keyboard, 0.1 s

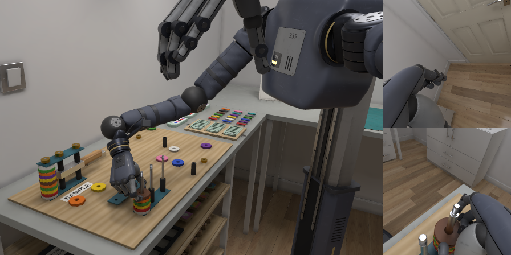R -117 512 804, 47 88 -1, -2 0 -100, 26, tips 16 19 107, 16 75 107, 6 45 62, -10 42 56, -22 42 51. L 33 61 379, 0 100 0, 96 0 29, 96, tips 15 12 123, 21 -106 124, 4 -106 125, -13 -107 122, -28 -104 102. Camera 1423, 1 35 94, 100 -4 0

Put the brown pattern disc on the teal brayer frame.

R> x15
